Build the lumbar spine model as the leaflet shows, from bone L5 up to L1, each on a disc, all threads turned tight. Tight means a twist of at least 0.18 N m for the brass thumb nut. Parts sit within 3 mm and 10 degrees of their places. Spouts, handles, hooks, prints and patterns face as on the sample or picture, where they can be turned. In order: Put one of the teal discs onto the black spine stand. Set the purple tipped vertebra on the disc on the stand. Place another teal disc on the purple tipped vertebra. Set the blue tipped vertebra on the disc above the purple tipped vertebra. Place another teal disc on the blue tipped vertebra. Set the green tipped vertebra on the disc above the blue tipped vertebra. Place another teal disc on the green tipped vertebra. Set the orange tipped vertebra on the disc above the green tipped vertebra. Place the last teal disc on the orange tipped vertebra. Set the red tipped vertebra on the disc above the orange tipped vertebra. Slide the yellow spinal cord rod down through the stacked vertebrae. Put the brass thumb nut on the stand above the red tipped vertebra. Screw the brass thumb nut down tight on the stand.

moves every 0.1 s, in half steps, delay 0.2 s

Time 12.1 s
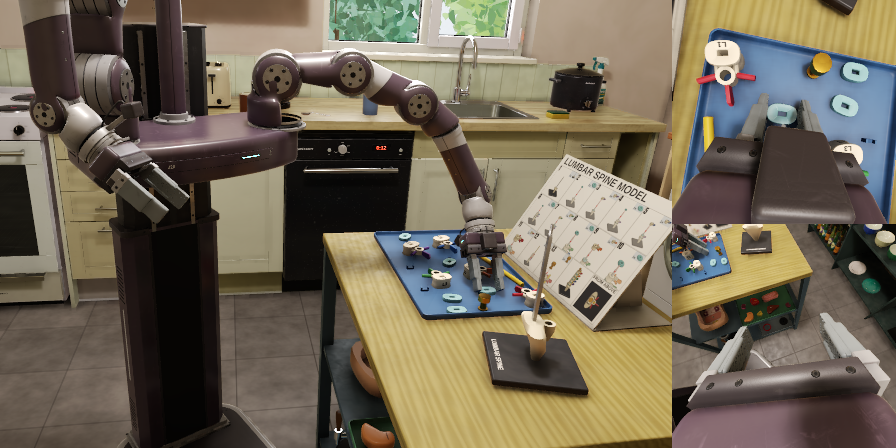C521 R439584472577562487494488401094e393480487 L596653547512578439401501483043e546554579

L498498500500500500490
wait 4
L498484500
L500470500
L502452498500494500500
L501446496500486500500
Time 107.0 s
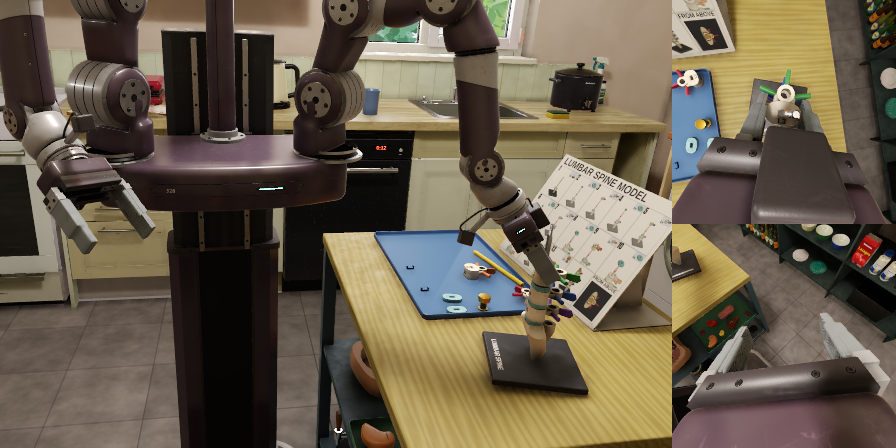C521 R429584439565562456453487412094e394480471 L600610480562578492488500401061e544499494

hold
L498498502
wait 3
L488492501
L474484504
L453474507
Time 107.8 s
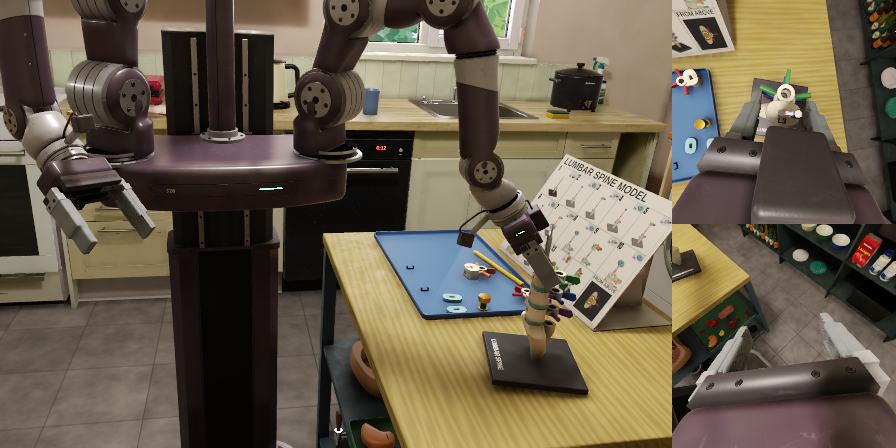C521 R429584439565562457453488412094e394480471 L600610480562578492488500401061e544499494

L437468512500498500500
L440478524500490500500
L455496537500480500500
L475514546500468502500
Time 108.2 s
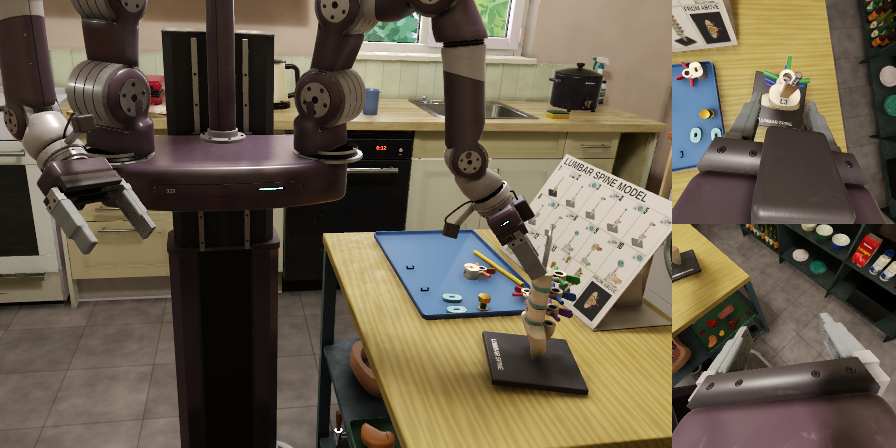C521 R429584439565562456453488412094e394480471 L590605482562578493489500401061e537493495

L486526553500462504500
L492532558500460504500
L492532558502460502500
L490530555502460502500
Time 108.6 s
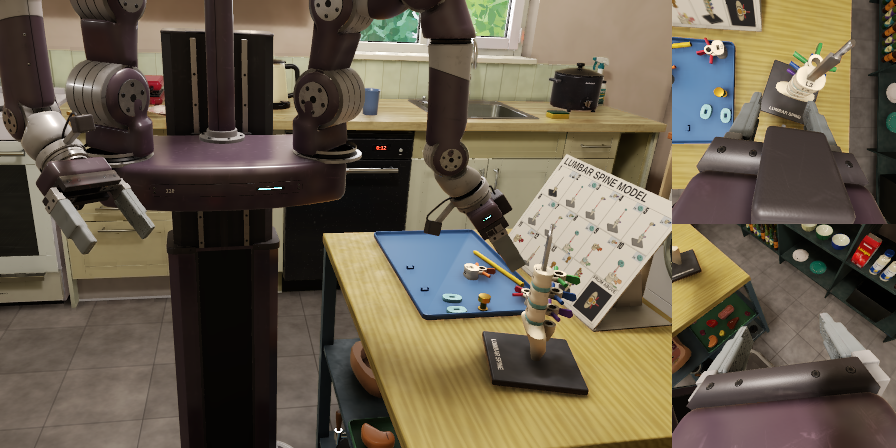C521 R429584439565562457453488412094e394480471 L585608491561579506511499401061e539496494

L488528553500460502500
L488528553500460502500
L488528553500460502500
L488528553500462502500
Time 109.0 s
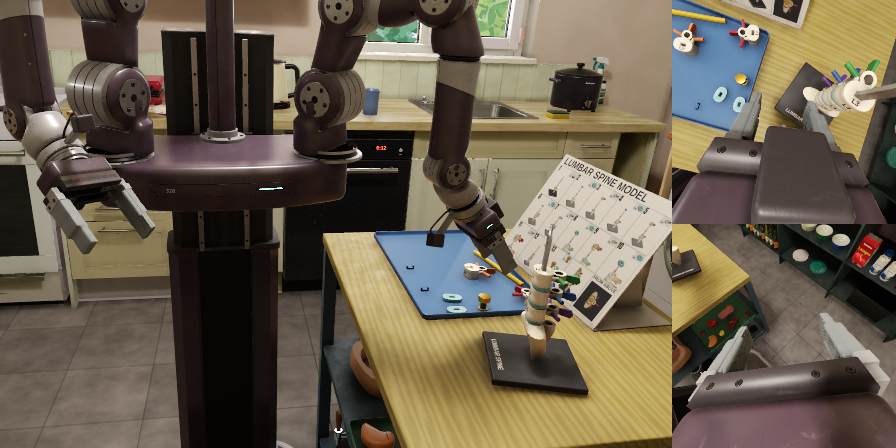C521 R429584439565562457453488412094e394480471 L583616504554581525543499410061e544501494

L488528551498462502500
L486528551498460500500
L486528551500460500500
L487526549500460502500
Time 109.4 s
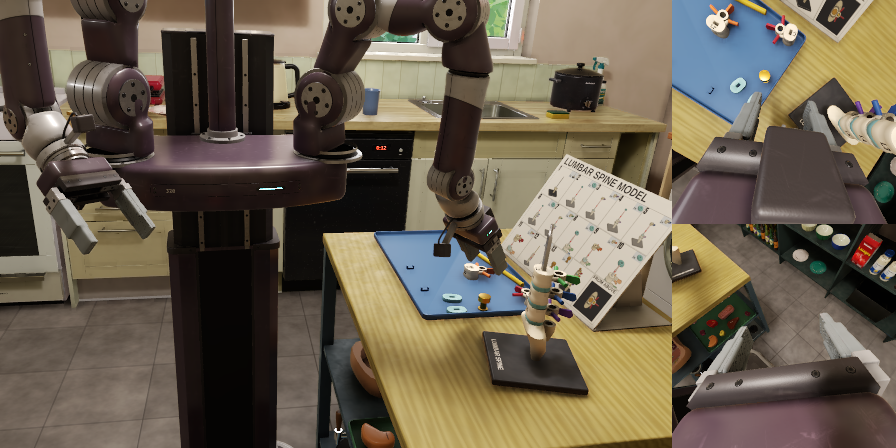C521 R429584439565562457453488412094e394480471 L581621514545582536563499423061e549507495

L487526547498460502500
L487528549498460502500
L487528549500462500500
L485526547500462500500
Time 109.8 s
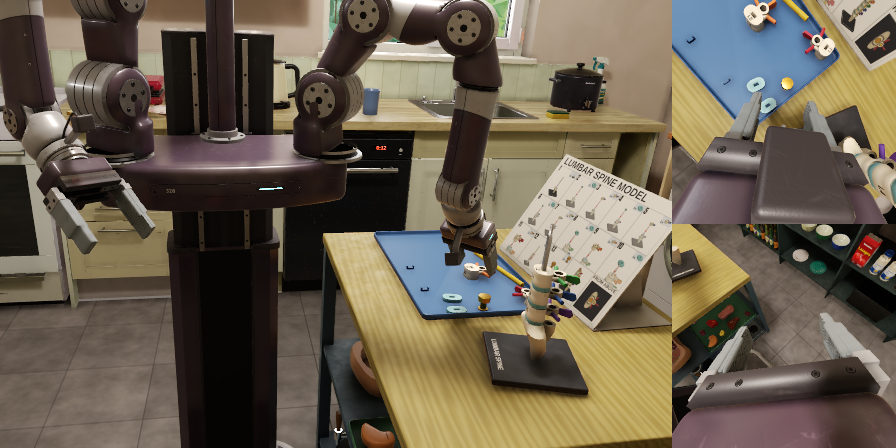C521 R429584439565562457453488412094e394480471 L578628525531583547585499447061e555512499

L485526545498460500500
L485526545498460502500
L485526545498462502500
L487528541498466500500
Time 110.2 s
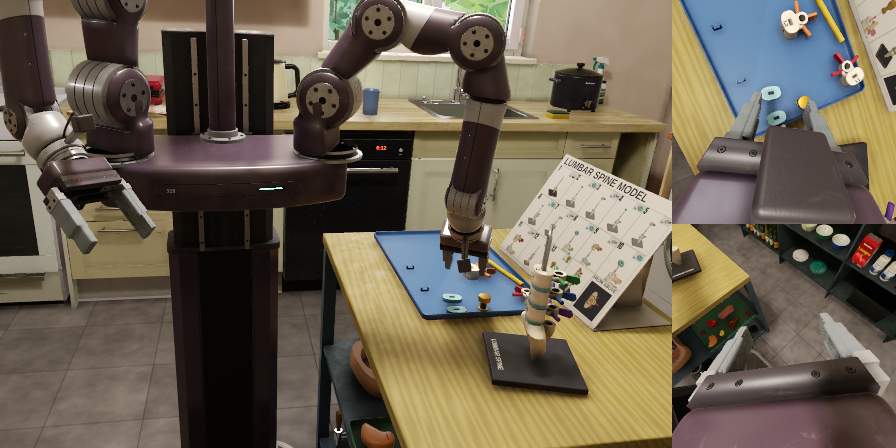C521 R429584439565562457453488412094e394480471 L576634534518583552595499470061e561518505

L490528535498470500500
L492528522500482500500
L495524508500492500500
L496514500
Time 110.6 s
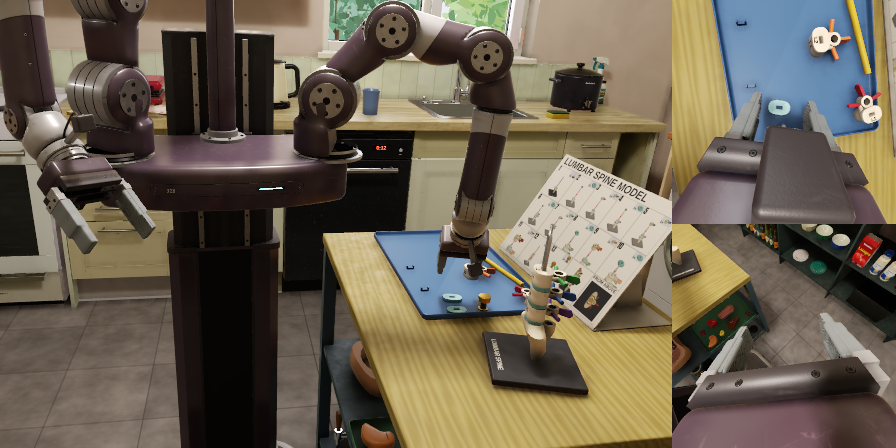C521 R429584439565562457454488412094e394480471 L574640542504584554600499493061e565524511

hold
hold
hold
L498510500
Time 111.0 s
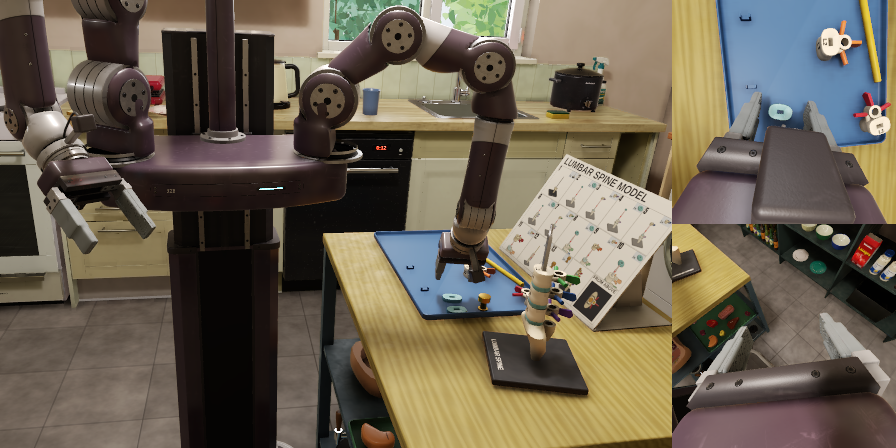C521 R429584439565562457453488412094e394480471 L574643543503584554600499495061e566526512

L498524500
L498538500
L500546500
L500540500500500498500
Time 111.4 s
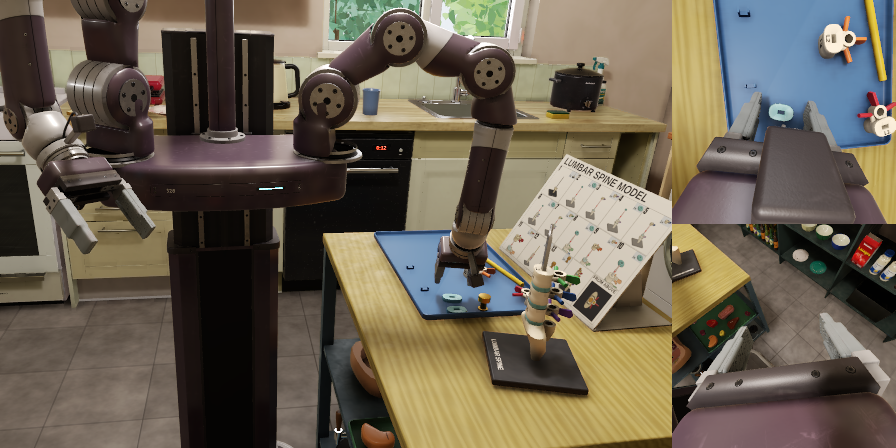C521 R429584439565562456453488412094e394480471 L573648543503584554600499495061e567530511

L500526500
L498512498
hold
hold
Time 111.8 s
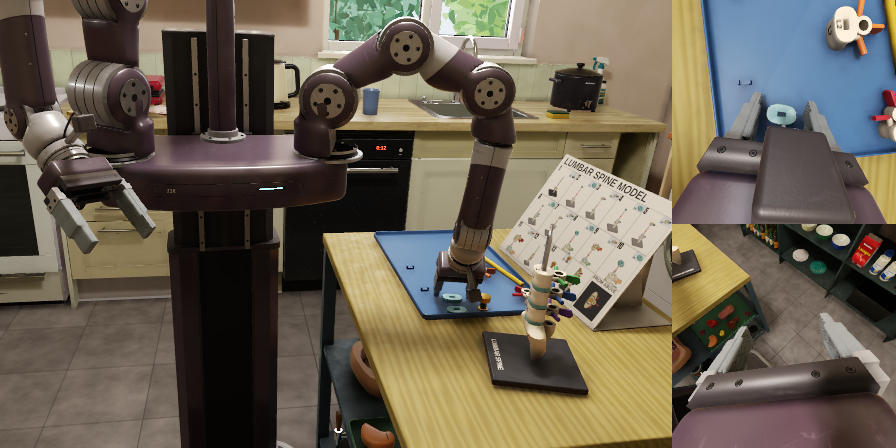C521 R429584439565562456453487412094e394480471 L574654543504584554600499495061e567537511

L500498500500500500460
L500498500500500500460
L498498500500500500460
L498498500500500500490
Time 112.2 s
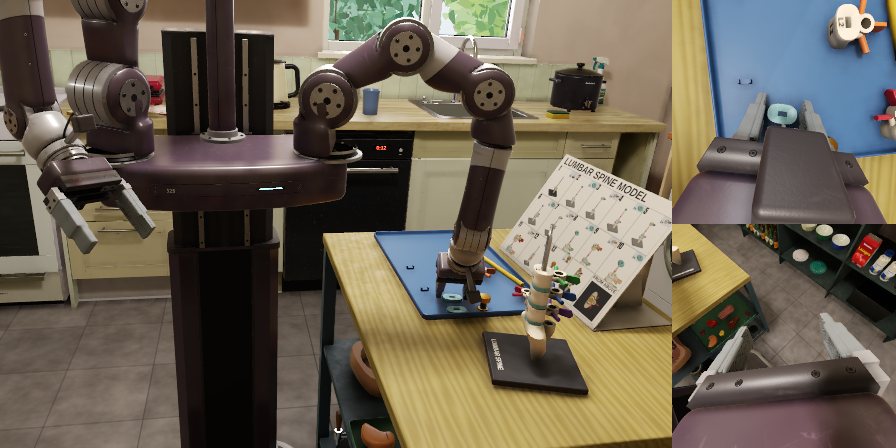C521 R429584439565562456453487412094e394480471 L574654543504584554600499495043e567537511

L498498500500500500490
L500498500500500500490
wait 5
L498484500
L498468500
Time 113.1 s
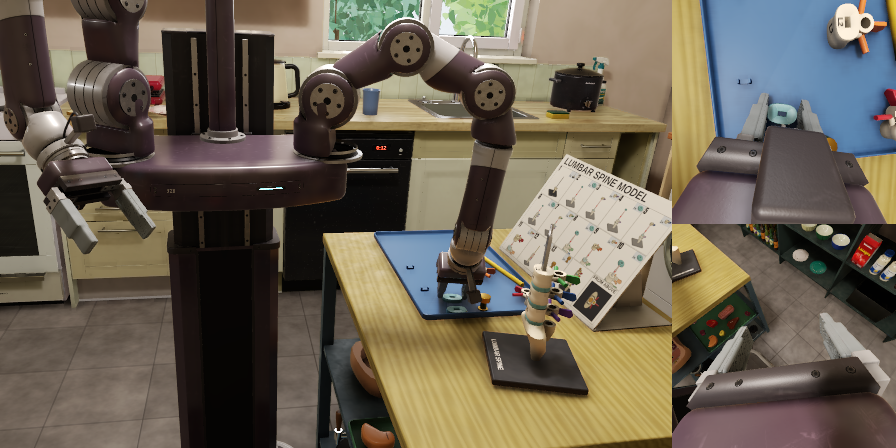C521 R429584439565562456453487412094e394480471 L574654543504584554600499495043e568537511

L500448498500506500500
L503434492500514500500
L507432486500526500500
L509436481502534500500
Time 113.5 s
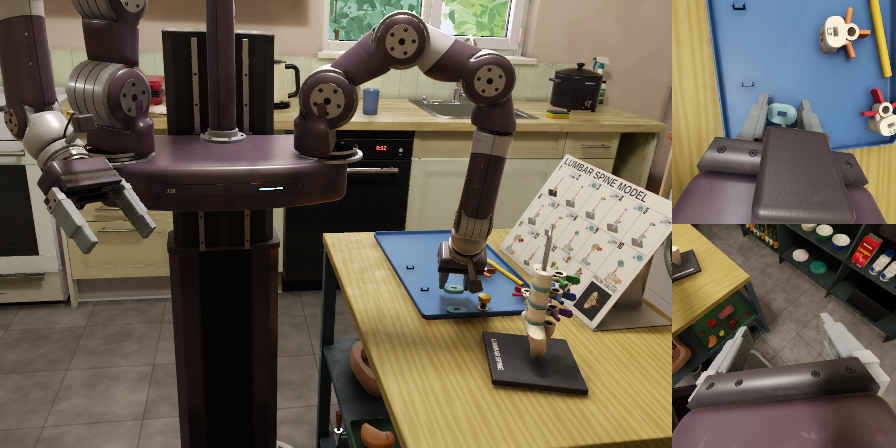C521 R429584439565562456453487412094e394480471 L574645542507584553599498490043e566527511

L514440477502540500500
L514444477500540500500
L514446477500540500500
L512446477500540500500
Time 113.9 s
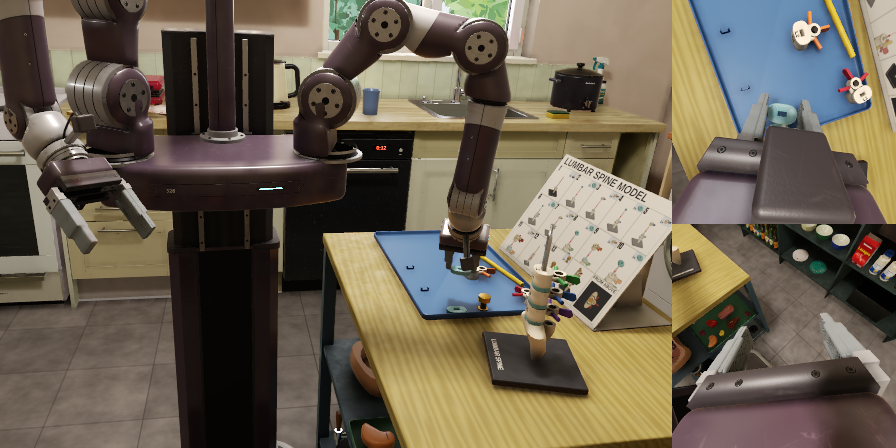C521 R429584439565562456453487412094e394480471 L577632537521584550593498464043e560515508

L512448477500540500500
L514450475500540500500
L514450475500540500500
L512452475500540500500
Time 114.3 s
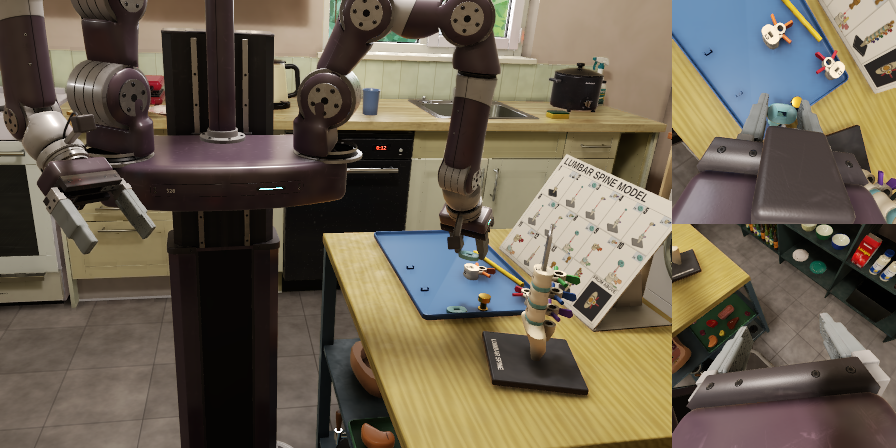C521 R429584439565562456453487412094e394480471 L580620531536584541577499436043e553504508

L512454475500538500500
L512456473500538500500
L512456473500540500500
L512456473500540500500
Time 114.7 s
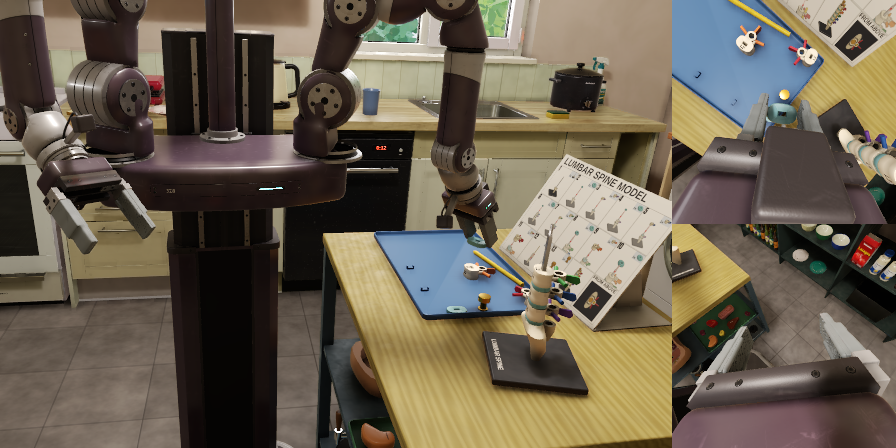C521 R429584439565562456453487412094e394480471 L582611527545584531559499419043e545495510

L512458475500540500500
L510460473500540500500
L510462473500540500500
L510464473500540500500
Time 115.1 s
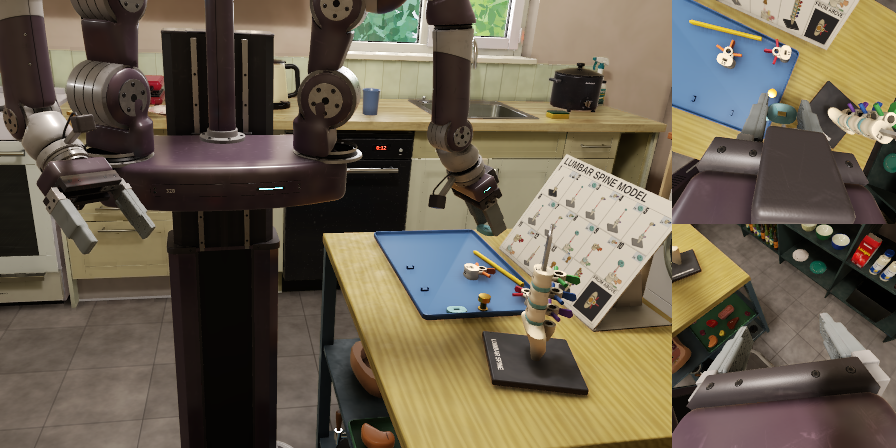C521 R429584439565562456453488412094e394480471 L585602520553583516529500404043e537488513

L508466472500540500500
L508464470500538502500e477474510
Re500500504 L511456463499534510500e484466503
L513450453499530518500
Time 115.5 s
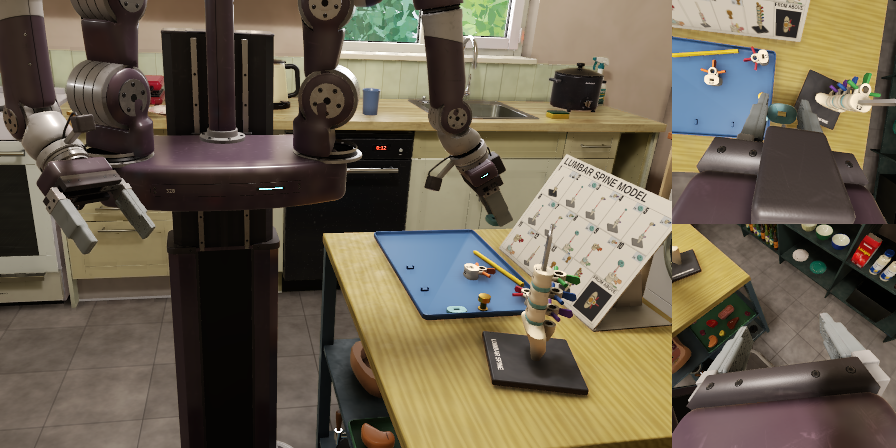C521 R429584439565562456453487412094e393480471 L587595515555584503505500400043e531482515

L514452449500524526500
L514450447502520528500
L514456443502514526500
L514464441501510520500
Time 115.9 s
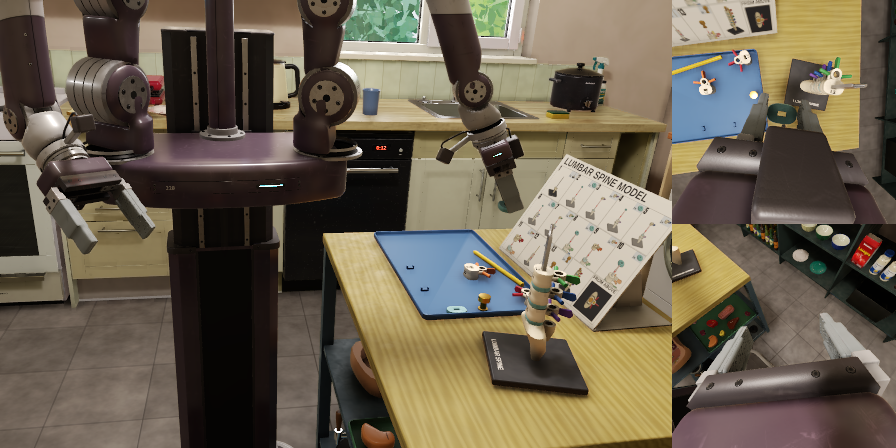C521 R429584439565562456453488412094e394480472 L589585506540591495486500401043e527476514

L515476451500500502500
L519482463497490484500
L518486469496484472500e481504487
L518488467496484470500
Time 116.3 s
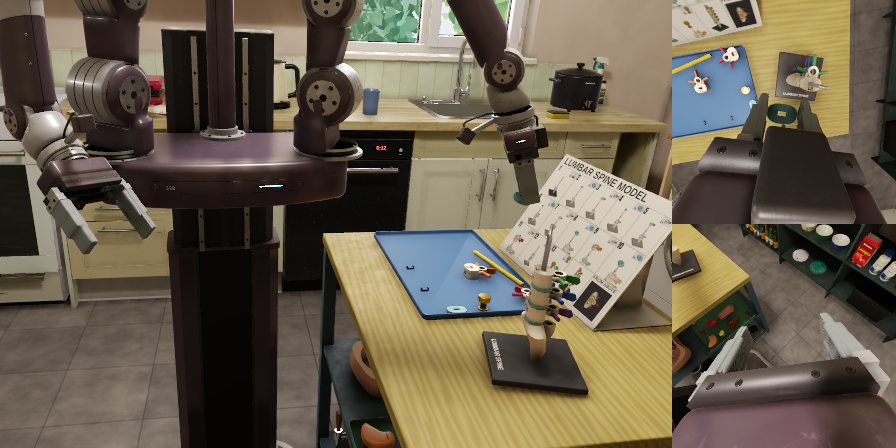C521 R429584439565562456453488412094e394480472 L593580496538593495485500401043e527475510

L519498455496490474500
L524506446497500482500e487544485
L522512443497508492500e518522477
L519512453498508498500e526510478
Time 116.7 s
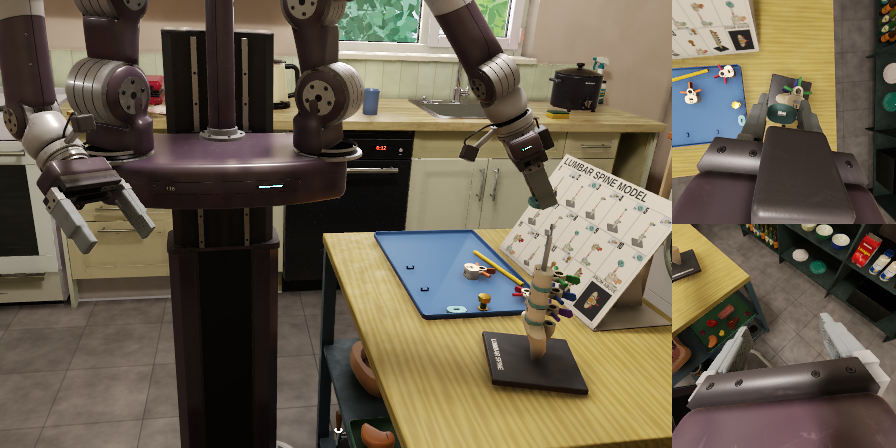C521 R429584439565562456453488412094e394480472 L597579485554584495491500400043e521482508

L512508469498506500500e517506485
L505502486e507504492
Le500502498
hold
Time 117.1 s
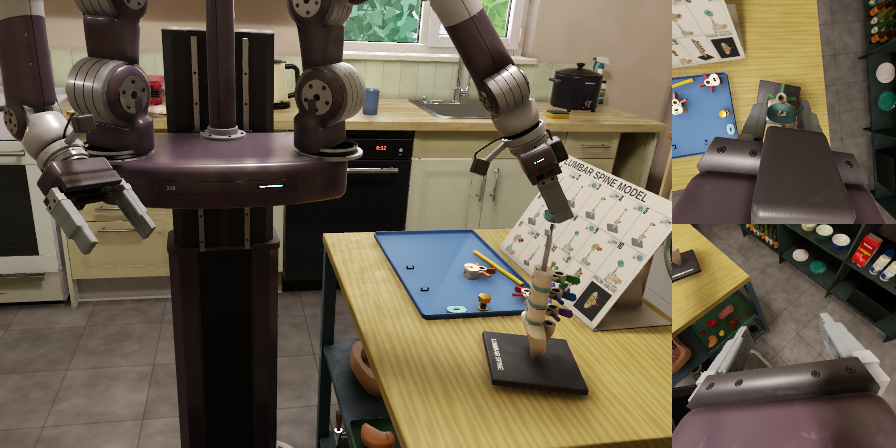C521 R429584439565562457453488412094e394480472 L600581480554584492488499401043e525483505

hold
hold
hold
L500500500
hold
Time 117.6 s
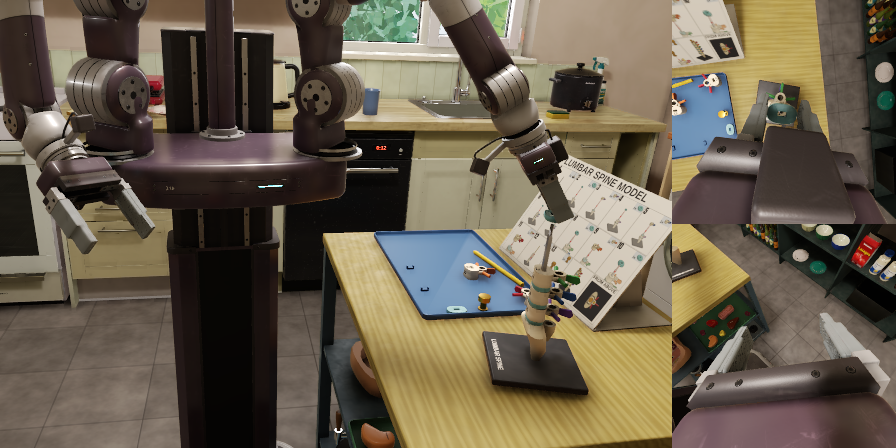C521 R429584439565562457453488412094e394480472 L600581480554584492488499401043e525484505

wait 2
L500500502
L500504502
L500508500
L498510500500500498500
L498510500
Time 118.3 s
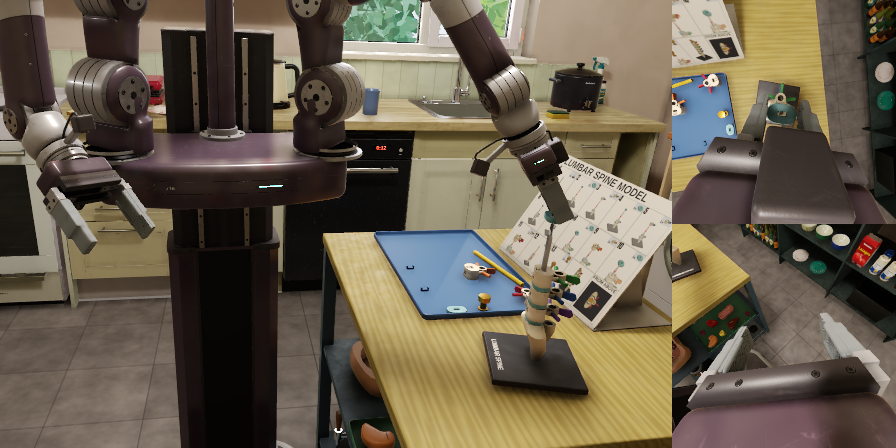C521 R429584439565562457453488412094e394480472 L600582480554584492488499401043e525484505

L498510502
L498510502
L500510500
L500510500
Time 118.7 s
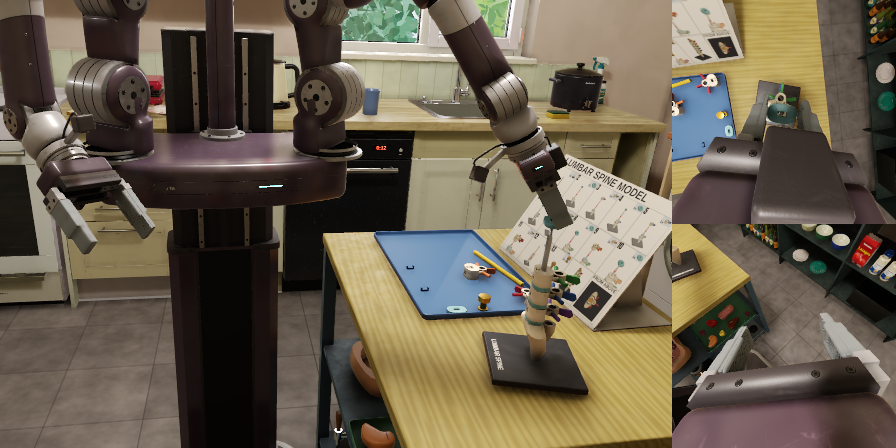C521 R429584439565562457453488412094e394480472 L600584480555583492488499401043e525487505

L498512500
L498510500
L498510502
L500510502
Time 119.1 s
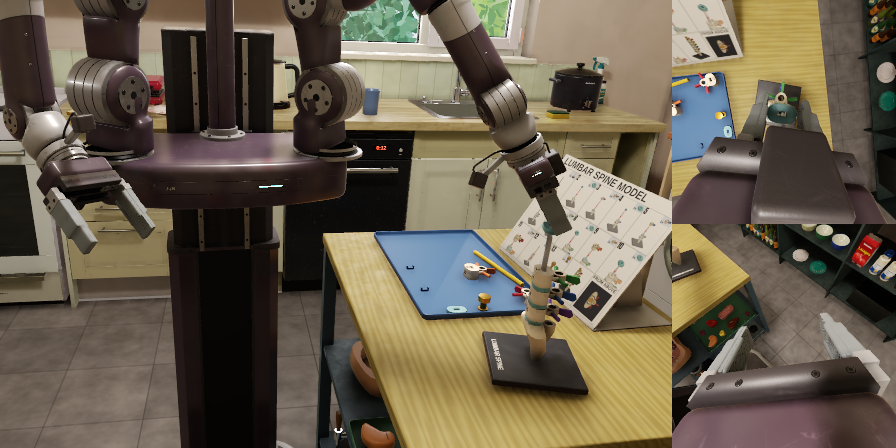C521 R429584439565562457453488412094e394480472 L600587480555583492488499401043e525489505

L500510500
L498510500
L498508500
L498506502
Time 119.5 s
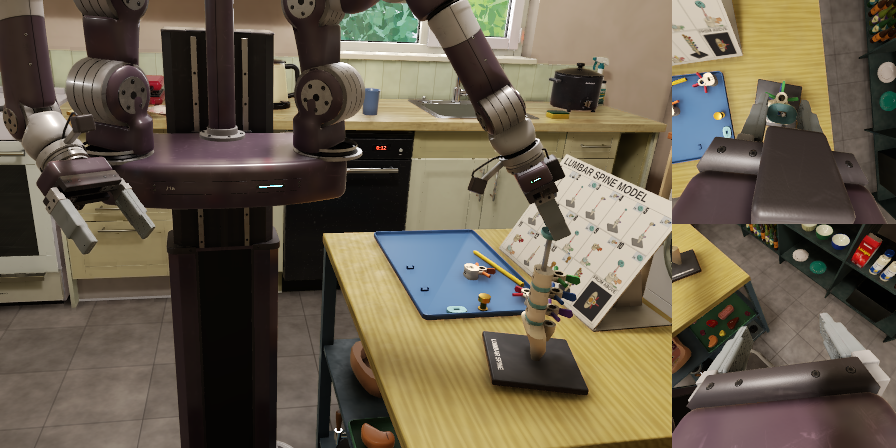C521 R429584439565562457453488412094e394480472 L600589480555583492488499401043e525492505

hold
hold
L498510500
L498524500
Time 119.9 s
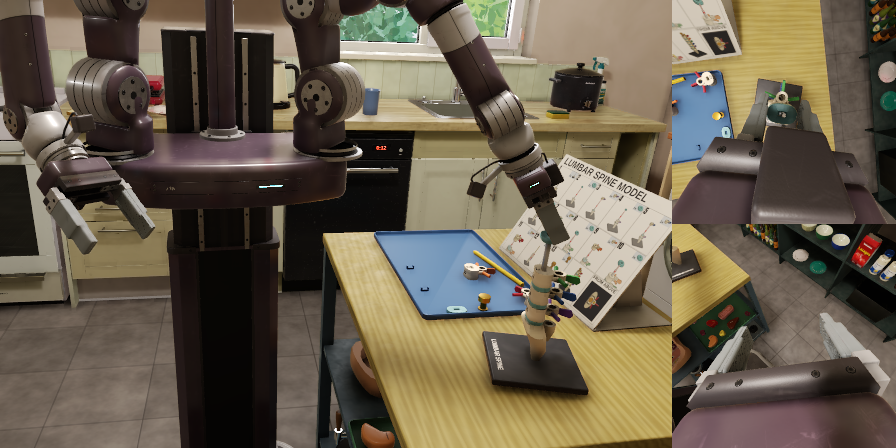C521 R429584439565562457453488412094e394480472 L600591480555583492488499401043e525492505

L500540500
L500550500e512540495
L498548502e514534495
Re498500494 L498538500e510528497
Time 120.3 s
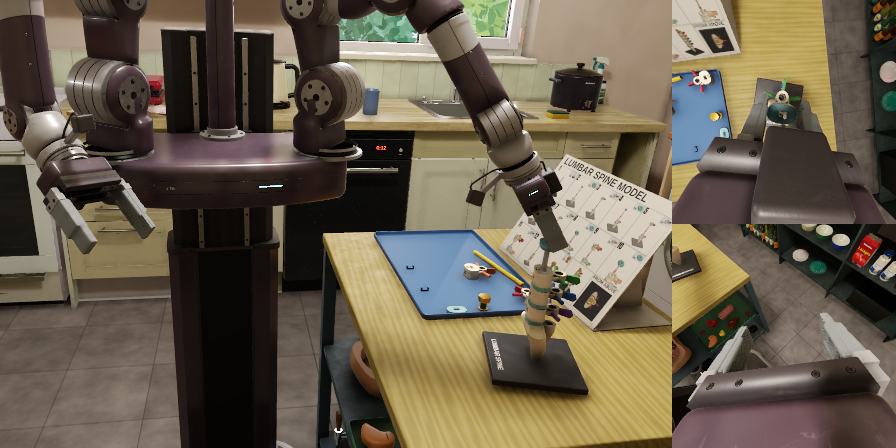C521 R429584439565562457453488412094e394480472 L600597480554584493488499401043e527499504

L498524500e506520498
L498514500500500500516e502514500
hold
hold
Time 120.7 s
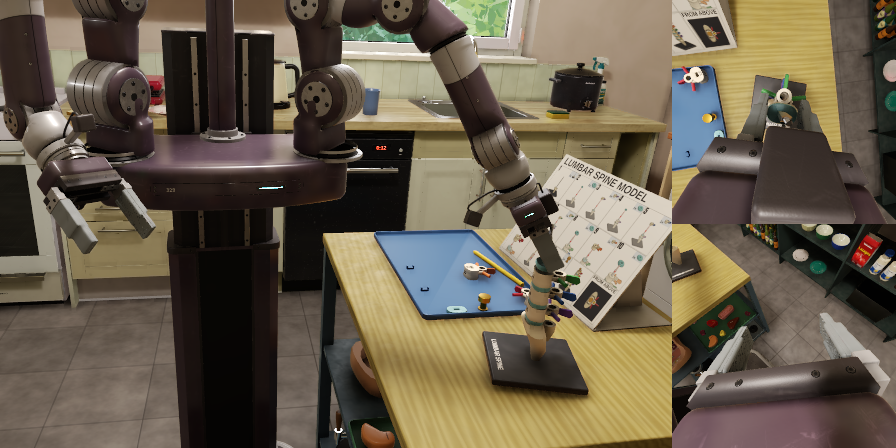C521 R429584439565562457453488412094e394480471 L600604480554584493488499401044e528504503

hold
hold
hold
L488494501
L476488504
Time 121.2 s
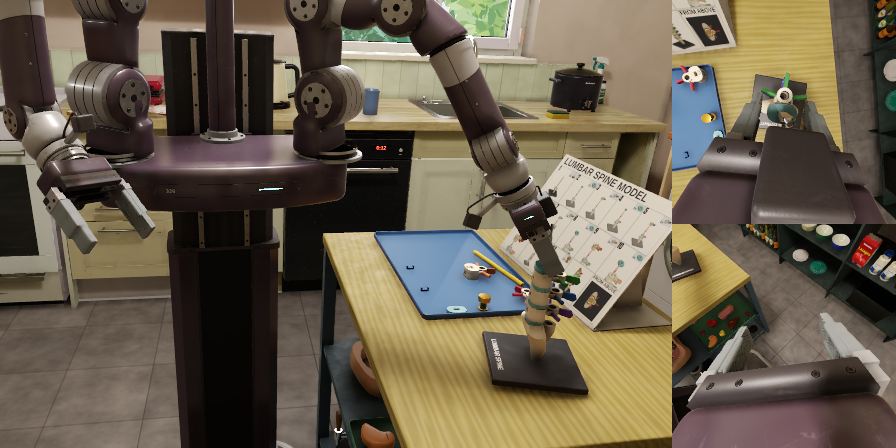C521 R429584439565562457453488412094e394480472 L600605480554584492488499401059e528504503

L455476507e472468506
Re498500498 L441468512
L446478530502498506500
L458502553503494514500
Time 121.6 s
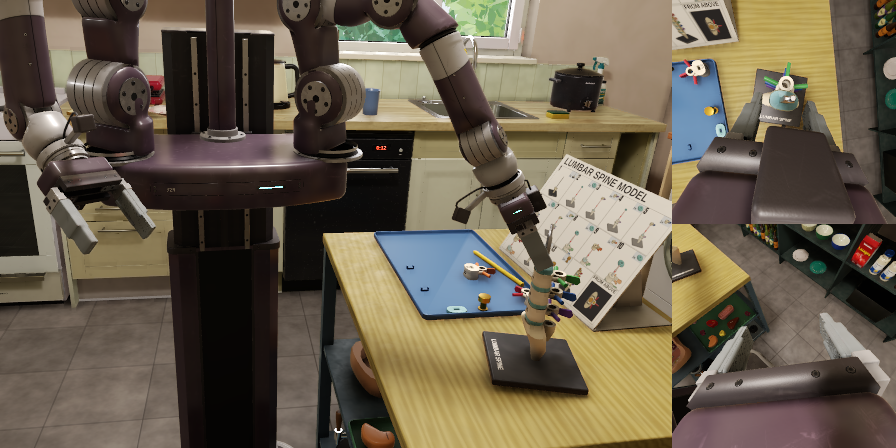C521 R429584439565562456453487412094e393479471 L592600481555583492488499401059e523498505

L481524579502490522500
L495542596502488528500
L501550604502486528500
L503550606502486524500
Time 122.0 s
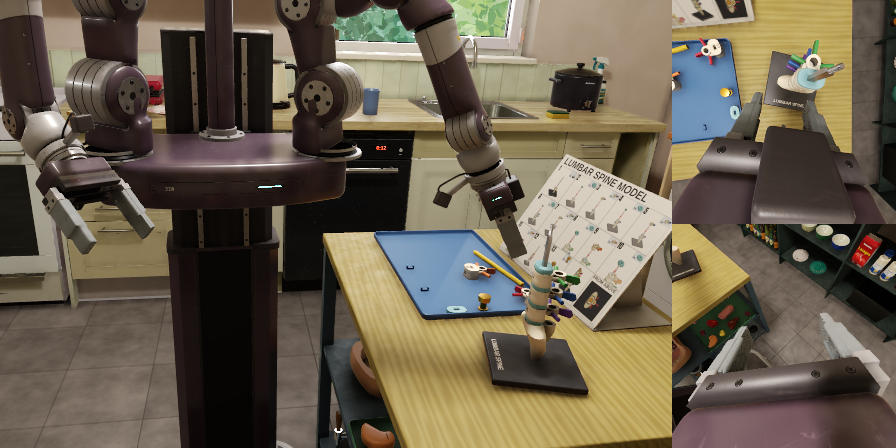C521 R429584439565562457453488412094e394480471 L587604496543590496493499400059e528493508

L503548606501484518500
L503548606501484514500
L505546607501484508500
L509546607502486502500
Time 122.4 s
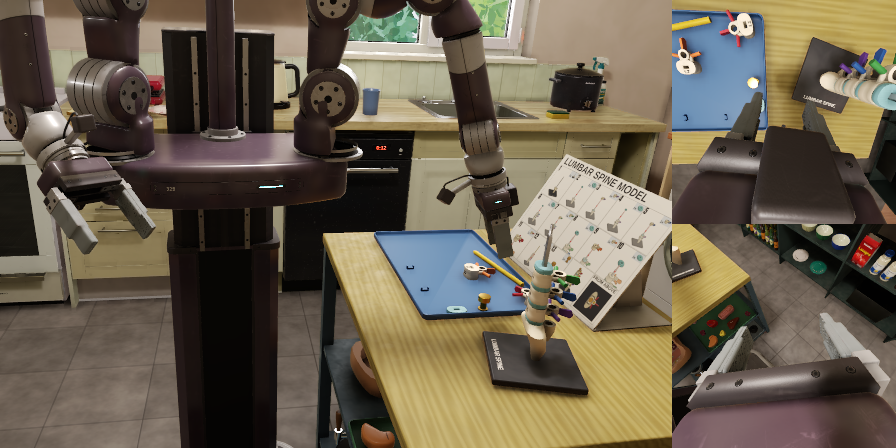C521 R429584439565562457454488412094e394480471 L588615518529596500504499400059e542497517

L511544605502486496500
L511544605505486492500
L511544605505488486500
L511542603505490482500
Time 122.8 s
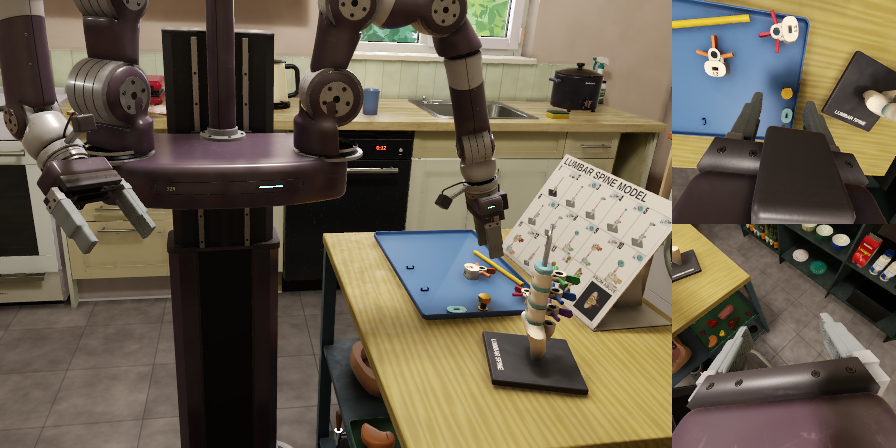C521 R429584439565562457454488412094e394480471 L590626542531595504514500401059e544507530

L508534587505492482500
L505526569503494484500
L506522559505496484500
L508526561505496482500
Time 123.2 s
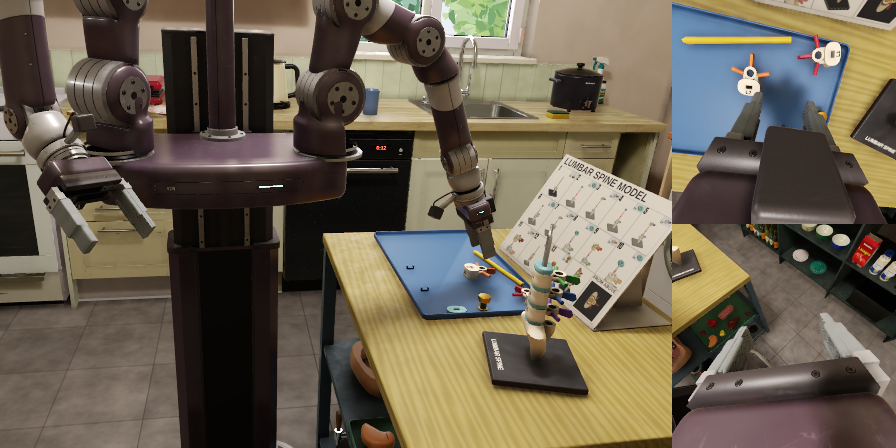C521 R429584439565562457453488412094e394480471 L592633559541591507519499402059e537520537

L509532569505496480500
L508534563505496482500
L505530538505498488500
L501522514
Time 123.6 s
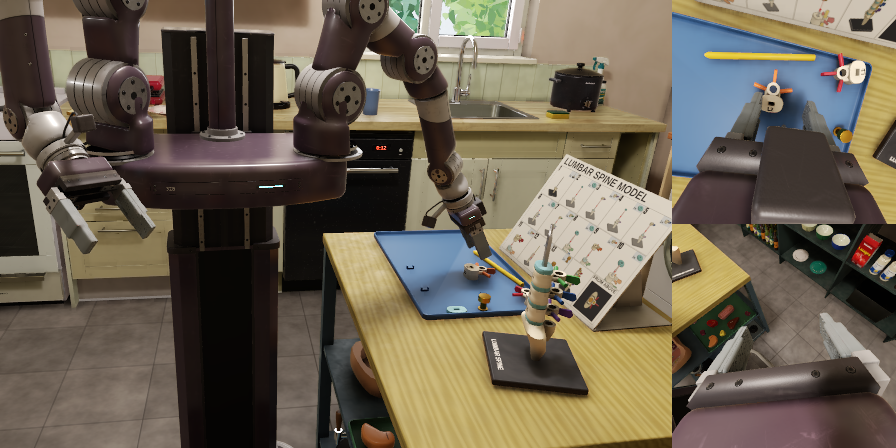C521 R429584439565562457454488412094e394480471 L593639570550586510521499402059e536529544

hold
hold
hold
hold
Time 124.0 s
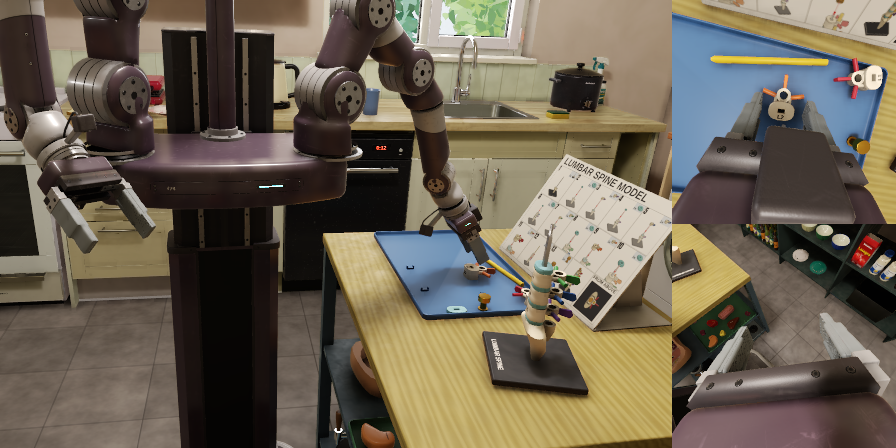C521 R429584439565562456453487412094e394480471 L594642572552585511521500402059e536533545

L500512500e509506509
L502524498500500498500e517516511
L500538498e517530511
L500544498
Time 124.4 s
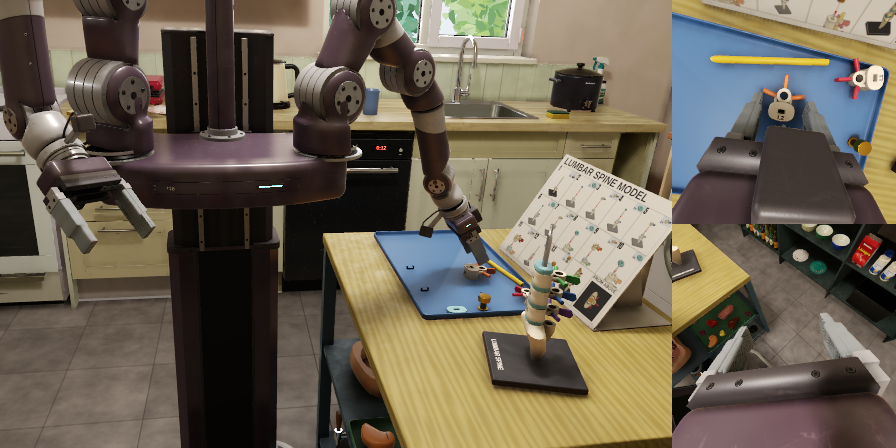C521 R429584439565562456453488412094e394480471 L594644572553584512521500402059e538535546

L500538500
L498524498
L498510498
hold
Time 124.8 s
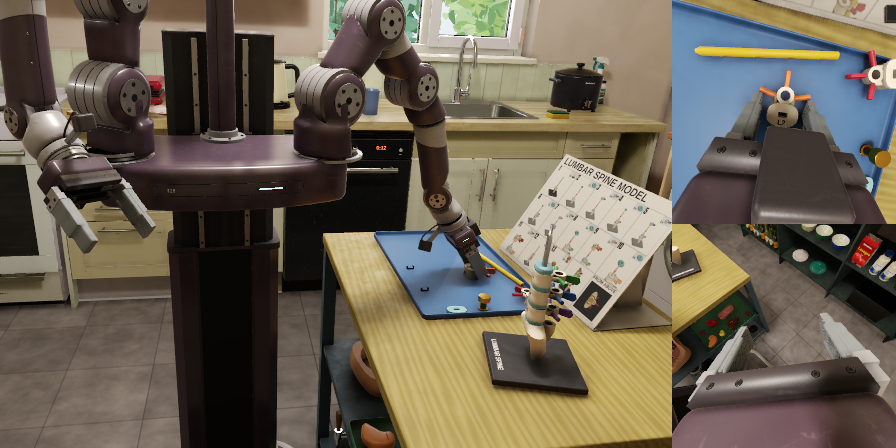C521 R429584439565562456453487412094e394480472 L594652572553584511521500402059e539541548

hold
L498498500500500500460
L498498500500500500460
L498498500500500500460
L500498498500500500490
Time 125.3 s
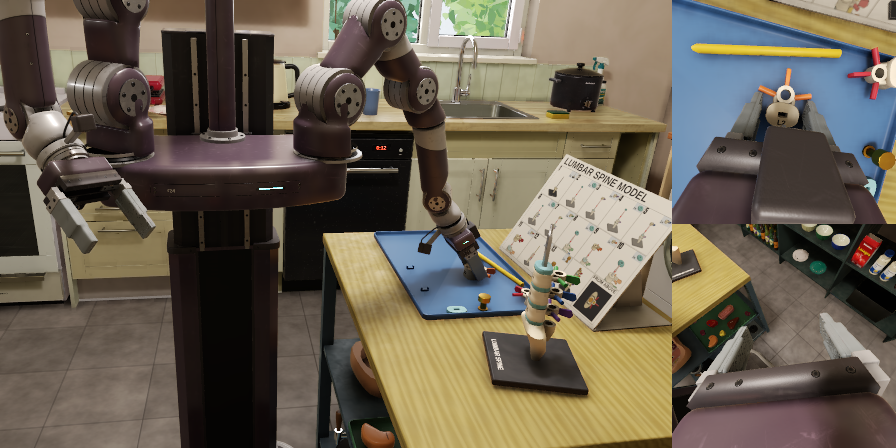C521 R429584439565562456453487412094e394480472 L594653572553584512521500402045e539542548

L500498498500500500490
L498498498500500500490
hold
hold
